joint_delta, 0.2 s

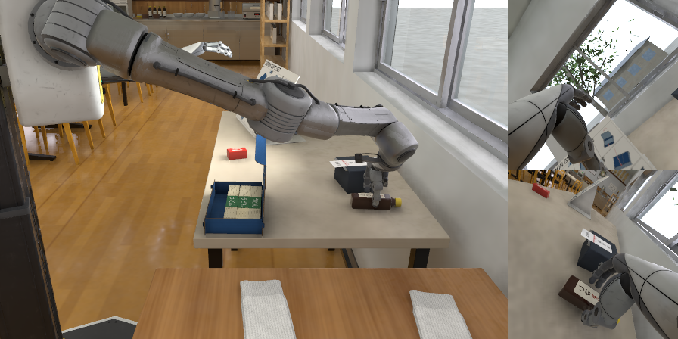R joints 59 31 -53 40 102 -52 -61, 795 -235 36, 3 6 -100, 50 87 7, 53, tips 13 16 134, 26 86 135, 7 86 135, -11 43 72. L joints -11 59 -4 124 5 -13 42, 581 401 302, 76 -13 -64, -58 31 -75, 104, tips 8 17 129, 24 -120 130, 7 -120 131, -11 -121 127. Torso joints 785. Base. Camera 25 -1089 573, 39 83 -39, 90 -43 0

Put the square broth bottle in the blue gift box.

R504480510458502496470501t500500500i500500500m500501500r500500500 Lt500501500i501500500m500500500 B500500500
